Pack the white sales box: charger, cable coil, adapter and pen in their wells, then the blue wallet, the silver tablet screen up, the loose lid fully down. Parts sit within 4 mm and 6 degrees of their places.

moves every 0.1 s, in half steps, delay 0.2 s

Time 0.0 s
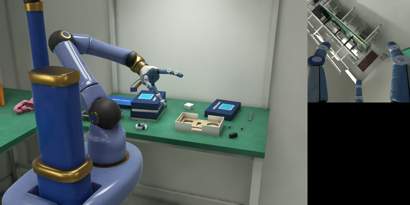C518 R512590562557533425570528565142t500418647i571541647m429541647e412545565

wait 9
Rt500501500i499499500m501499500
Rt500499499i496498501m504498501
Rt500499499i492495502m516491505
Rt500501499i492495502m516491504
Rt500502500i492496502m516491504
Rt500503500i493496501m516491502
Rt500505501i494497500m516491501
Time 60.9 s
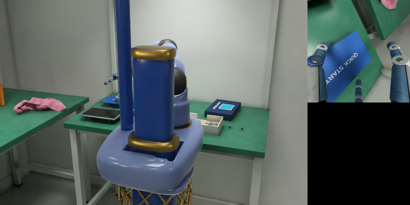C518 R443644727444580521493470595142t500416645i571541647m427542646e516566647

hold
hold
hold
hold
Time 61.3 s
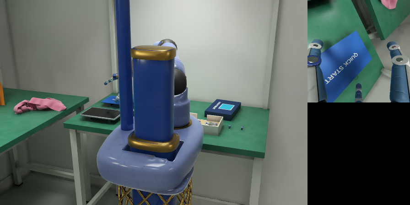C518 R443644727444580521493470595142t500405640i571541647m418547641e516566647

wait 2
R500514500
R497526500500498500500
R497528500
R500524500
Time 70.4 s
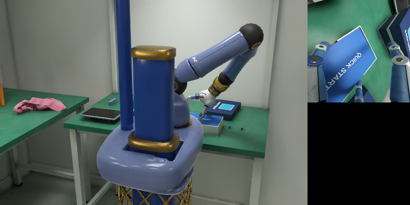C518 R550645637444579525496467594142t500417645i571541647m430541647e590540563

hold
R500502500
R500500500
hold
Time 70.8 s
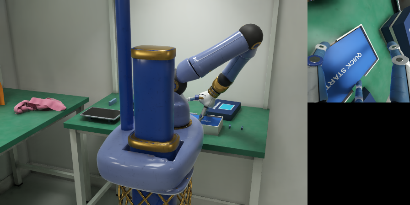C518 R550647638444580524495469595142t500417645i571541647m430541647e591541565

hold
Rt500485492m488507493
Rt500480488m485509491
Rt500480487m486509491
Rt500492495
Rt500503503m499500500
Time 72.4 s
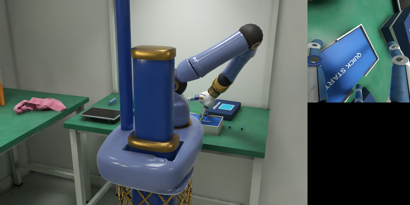C518 R550647638445580523495469595142t500405640i571541647m418547640e591541565

R425454521
R412458524
R406458523
R407458527498498501500
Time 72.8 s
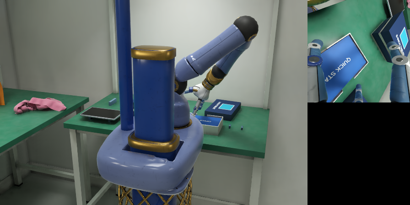C518 R541637641445580523495469595142t500405640i571541647m418547640e585532567

R408460532
R406462533
R406462533
R405464528
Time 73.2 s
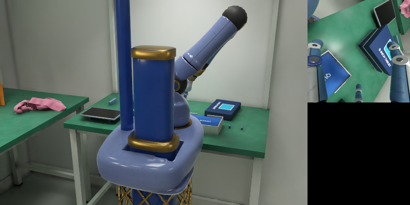C518 R520628647445581522494470595142t500405640i571541647m418547640e576524576

R403466525
R399476521501498502500
R398488516
R396496520
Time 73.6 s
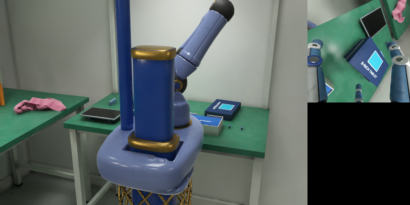C518 R498620653445580522494470595142t500405640i571541647m418547640e565517586

R397502525
R399506526
R397506527
R397510527
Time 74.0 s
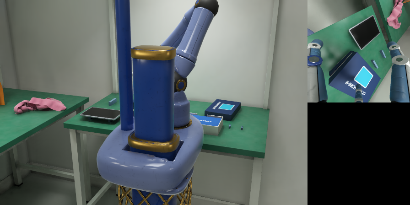C518 R473619659444580521493470595142t500405640i571541647m418547640e548515603

R400518528503500500500
R406534526
R410546525
R410552525500500500500
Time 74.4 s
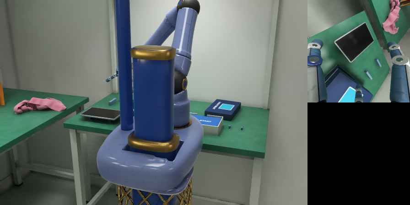C518 R453622664444580521493470595142t500405640i571541647m418547640e535517613

R412552524
R419550523
R431544519503500500500
R456536512
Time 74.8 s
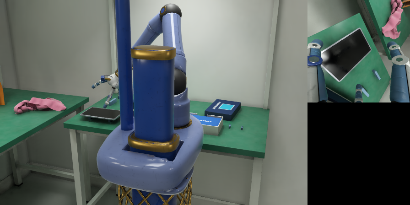C518 R433633669444580520492471595142t500405640i571541647m418547640e516525625

R479530506
R492518503
hold
hold
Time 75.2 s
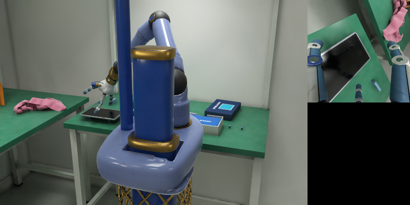C518 R422641672444580520492470595142t500405640i571541647m418547640e506532630

hold
hold
R500500500
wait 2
R500510500
R498522501
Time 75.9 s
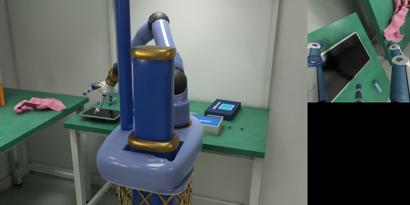C518 R422642672444580521492470595142t500405640i571541647m418547640e505533630

R498526501
R498526501
R500522500
R503518500
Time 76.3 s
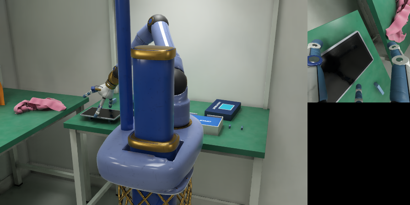C518 R421646673443580521492470595142t500405640i571541647m418547640e505536632

R503510500
hold
hold
Rt500504502m505497503
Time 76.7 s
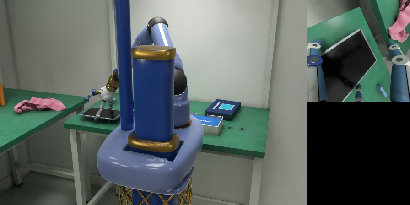C518 R421650673443580521492470595142t500405640i571541647m418547640e504539634

Rt500507504m509495505
hold
Rt500505502m507496503
Rm505497502
Rt500502500m505497501
Rt500504501m506497501
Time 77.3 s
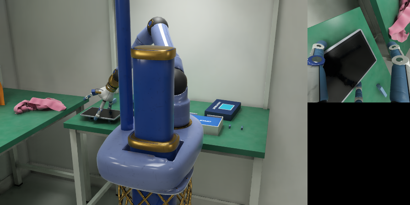C518 R421650673444580521492470595142t500413644i571541647m426543645e504539634

Rt500506502m506496502
Rm508495502
Rt500506502m510493503
Rt500507502m512491504
Rm513488504
R500496500m512486504
R500482500m511484504
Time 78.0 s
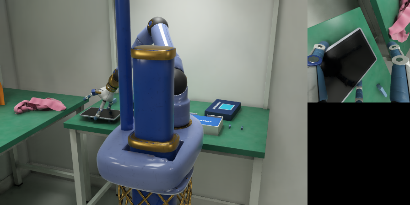C518 R421650673443580521492470595142t500416644i571541647m432541646e505539635

R500468500
R502466499
R502470499
R500482500
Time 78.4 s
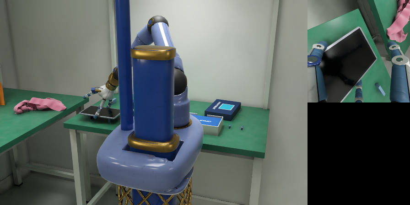C518 R421646673443580521492469595142t500414643i571541647m433539646e505535632

hold
hold
hold
R512478496
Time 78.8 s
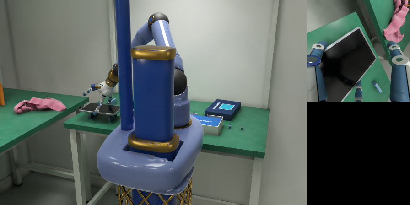C518 R421643673443580521492470595142t500413643i571541647m433539646e505534631

R527454492
R540430489
R551420488
R570430483500500500500
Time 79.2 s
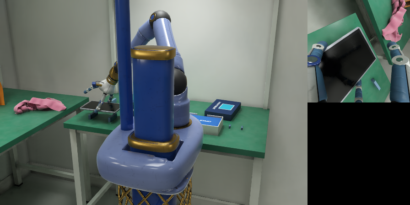C518 R425636672443580521493469595142t500413643i571541647m433538646e511527626

R585450479
R595468476500500500500
R600480475
R603486475500500500500
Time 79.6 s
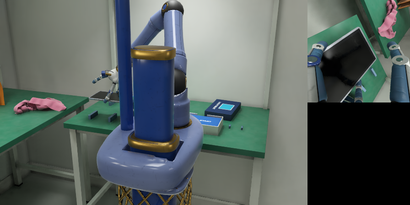C518 R439623668443579522493469595142t500413643i571541647m433538646e523519618

R604490474
R603492473500500500500
R603494473
R603496475500500500500
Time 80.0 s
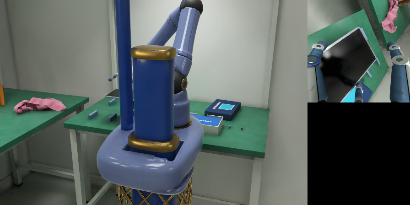C518 R461620663443579523494468594142t500413643i571541647m433538646e542516608

R604496480
R604500484
R605502489500500500500e566522441
R606504486
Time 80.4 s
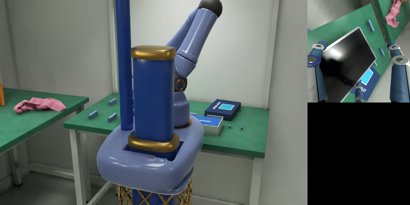C518 R484619657443578525495467594142t500413643i571541647m433538646e559517594

R605506479500502500500
R601508469
R597512465
R594524464502500499500
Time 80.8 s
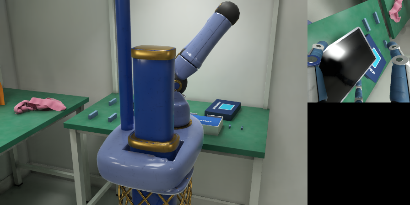C518 R508620653443578526496466594142t500413643i571541647m433538646e573522580

R592536466
R591544470500502500500
R590546475
R584544477
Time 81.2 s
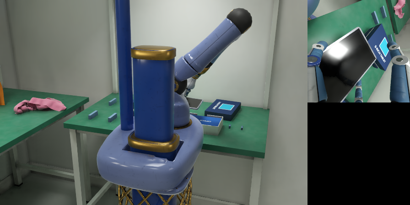C518 R529626645443578527496465593142t500413643i571541647m433538646e581528566

R572540482500500497500
R547534489
R522528496
R507516499
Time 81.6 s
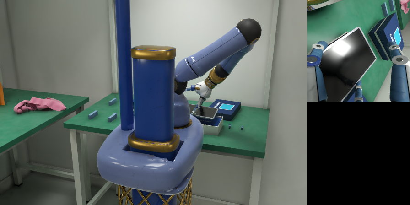C518 R548637640443577528497464593142t500413643i571541647m433538646e589538559

R502506499
hold
hold
hold
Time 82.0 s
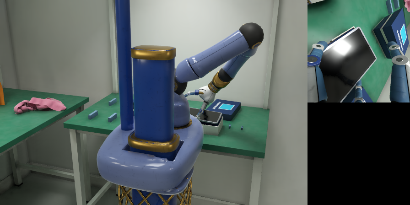C518 R549640639443577528497464593142t500413643i571541647m433538646e590539560

hold
hold
R500504500
R500510500499500498500
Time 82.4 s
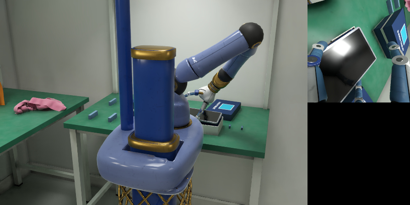C518 R549640639443578528497464593142t500413643i571541647m433538646e590539560

R500512500
R500510500
R502506499
R502502496
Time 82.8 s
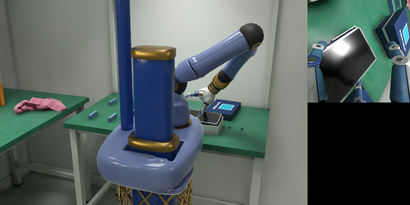C518 R549642639444578527497465594142t500413643i571541647m433538646e590540561

R503500495
R503500495499500498500
R502502496496500498500
R500504497493500498500
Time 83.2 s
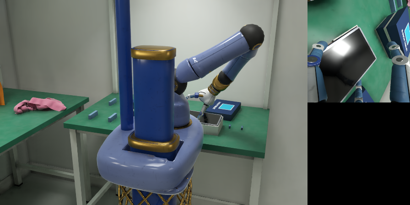C518 R550643639444578527497465594142t500413643i571541647m433538646e591541561

R502506499493500498500
R501506502493500498500
R500506503
R500506503
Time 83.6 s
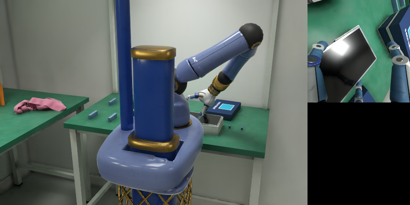C518 R550645638444580524496469595142t500413643i571541647m433539646e590540565

R500504503499500498500
R498500501
hold
hold
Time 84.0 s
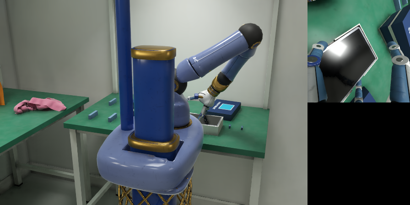C518 R550647639445580523496470595142t500413643i571541647m433538646e591540566

R500500500m501500500
Rt500504501i504502498m496503499
Rt500493496i512507493m487508494
Rt500483489i520511486m478511488
Rt500480486i520512483m477513484
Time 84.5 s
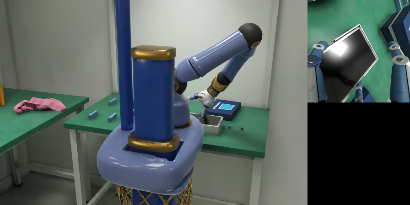C518 R550647639445580523496470595142t500414643i573542646m430541645e591540566

Rt500484487m483509487
hold
hold
hold
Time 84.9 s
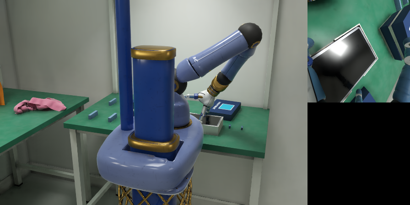C518 R550647639445580523496470595142t500393629i593554630m406554630e590540567

R501474502500502500500t500503503i497498502m503499502
R503454508499506498500t500504504m505497504
R513462523498518494500t500501501i500500501m503499502
R524480540495530491500t500506504i493496505m506497505
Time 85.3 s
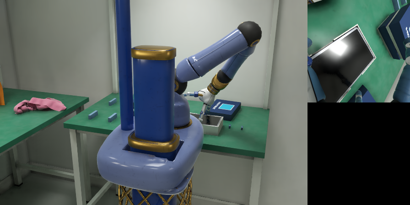C518 R550643639446581523497471596142t500393629i591553632m406554630e589538566

R528490549494534489500t500501501i499500500m502499501
R528492549493534488500
R530494548493534488500m499500499
R533496548491536489500
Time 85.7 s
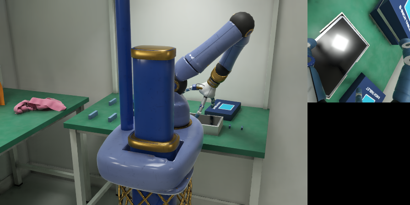C518 R555638648457585530516474595142t500397632i588551634m411552633e583530569

R534496547491536489500
R534496547491536489500
R536496546490534490500
R537498544488534491500
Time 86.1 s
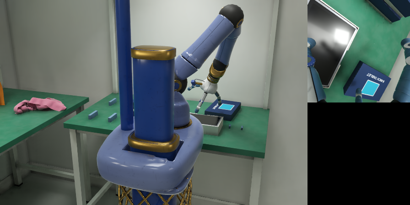C518 R563638659473590534540479589142t500396632i589552633m410552633e575524580

R536500543488536491500
R536502543488536491500
R538504542488534494500
R539508540488534494500
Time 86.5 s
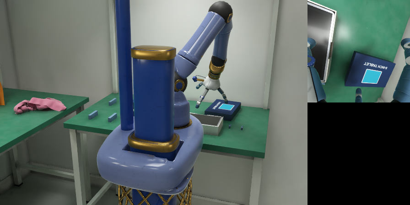C518 R573638670488595530564484575142t500396632i589552633m410552632e565521595

R541510539486534495500
R539512540486536495500e486526554
R540514538486536495500
R540514535486534498500
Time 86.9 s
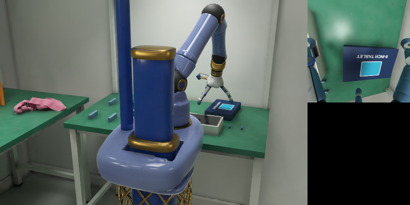C518 R581639678496597523580489560142t500396632i589552633m410552632e562524605

R540514535487534500500
R542516534487534500500
R540518532486534501500
R539518530487534503500
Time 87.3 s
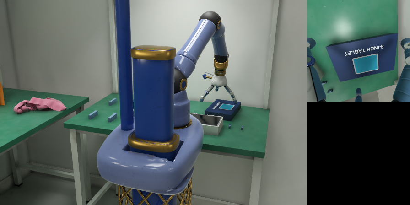C518 R590643685501599513593494537142t500396632i589552633m410552632e561532616

R538516529488532501500
R533516525491528502500
R522520516494518502500
R512520506497510500500
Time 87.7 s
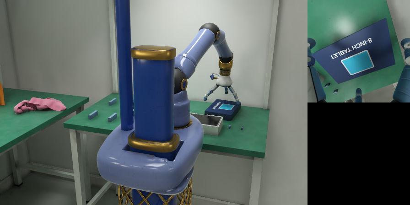C518 R599646692500600503599499512142t500396632i589552633m410552632e562545626

R505514503
hold
R500500500500500500500
hold
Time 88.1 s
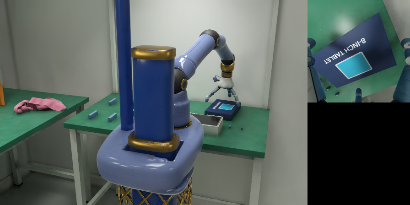C518 R601650693500600500600500505142t500396632i589552633m410552632e563553629

R500500500
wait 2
R500512500
R500524500
R500528500
R500526500
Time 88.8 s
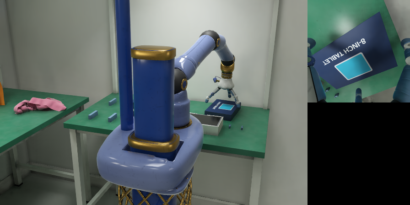C518 R601652693500600500600500505142t500396632i589552633m410552632e563554630

R500524500
R500520500
R500510500
hold
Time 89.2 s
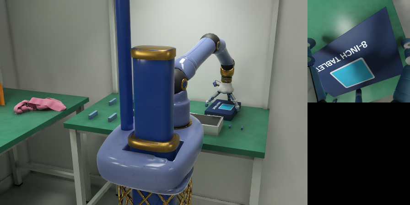C518 R601658693500600500600500505142t500396632i589552633m410552632e564557631

hold
R500500500t500504503i497498502m503499502
Rt500506505i496497504m505498503
Ri495497504
Rt500505504m504498503
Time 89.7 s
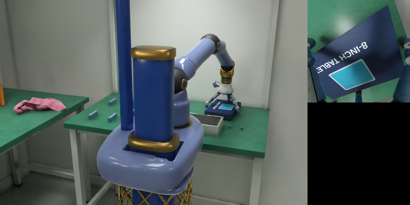C518 R601659693500600500600500505142t500397632i589552633m410552633e564558631

Rt500505503i496497503m504498503
Rt500505503i495497504m504497504
Rt500504503m500499500
Ri500500499
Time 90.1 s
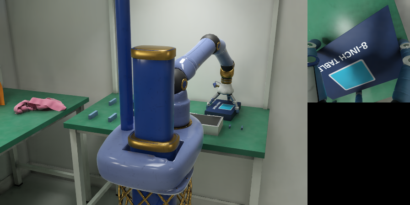C518 R601659693500600500600500505142t500404638i584549637m415550636e564558631

Rt500499499i498499501m503498502
Rt500503501i492495505m509495506
Rt500507503i485492508m515491509
Rt500511505i483490509m517490509
hold
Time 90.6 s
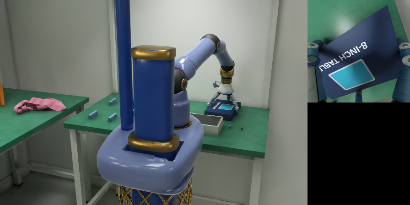C518 R601659693500600500600500506142t500406639i582547638m417548637e564558631

R499500498i487493506m514491507
R499486498m513491507
R499472498
R500468500t500510504i493495503m511489506
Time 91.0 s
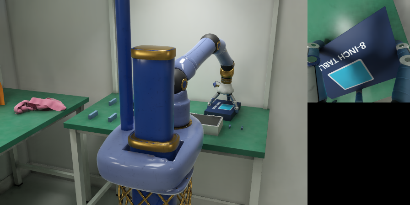C518 R601658693500600500600500506142t500409640i577544641m421547639e564558631

R500472500i496497502
R500482500
Ri497497502m509488505
hold
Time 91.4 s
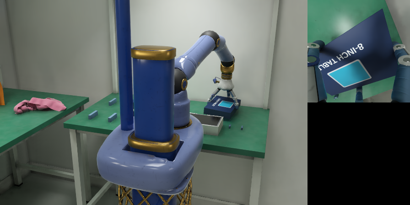C518 R601652693500600501600500506142t500409640i573543643m422547640e563554630

Ri497496502m508487506
R499498498500502500500
R496486488500508500500
R490470477500516500500t499511505i498497501m509487506
R484454464497526500500
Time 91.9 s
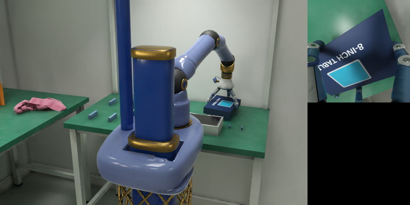C518 R601651693500600500600500504142t500408640i574542643m421546640e563553630

R479444453497532500500t499511505i499498501m509486506
R473444450498534501500
R474450447498536501500t499512505i500498500m509486505
R475468449496536501500
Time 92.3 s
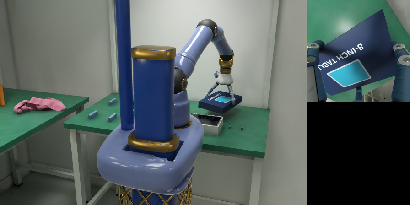C518 R596640683500600500598500480142t500408640i574542643m421546640e558537623

R474484447496536501500t499512505i500499500
R471490447497536502500t499512505
R471492447497536502500t499512505i500499500m510486506
R471496447496536501500t498513505e481468472
